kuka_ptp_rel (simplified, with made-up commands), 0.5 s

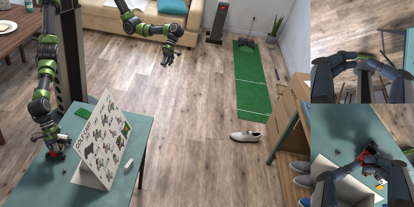R joints 47 39 46 26 -52 138, 557 -682 79, 0 0 -100, -96 26 0, 5, tips 0 -13 131, 12 10 130, -12 8 128. L joints 0 33 78 41 -104 106, 654 152 207, 0 0 -100, 5 -100 0, 20, tips 0 19 129, 12 -18 131, -12 -18 131. Torso joints 659. Base. Camera 1359 -1168 1142, -38 67 -64, 82 56 10

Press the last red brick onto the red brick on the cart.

R: PTP_REL {A1 0.02, A2 -0.61, A3 3.91, A4 -1.04, A5 -2.91, A6 1.74}
R: GRIP(14.0)
R: SET_thumb({thumb_x 0.0, thumb_y -1.7, thumb_z -1.4})
R: SET_index({index_x 0.0, index_y 2.6, index_z 0.1})
R: SET_middle({middle_x 0.0, middle_y 4.2, middle_z 1.2})
L: PTP_REL {A1 0.08, A2 -0.22, A3 0.48, A4 0.09, A5 -0.17, A6 0.07}
L: GRIP(20.5)
